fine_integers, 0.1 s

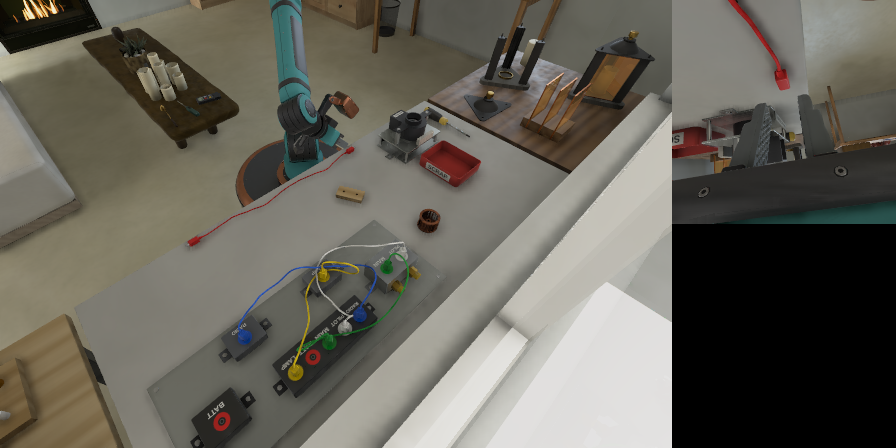R 370 -99 864, 8 67 -74, -99 11 -1, 27. Camera 952 -745 1533, -43 45 -78, 74 67 -1
36984,-9856,86383,-16789,18690,6442,2682

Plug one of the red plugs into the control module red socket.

37176,-8765,85058,-16235,18120,6780,2682
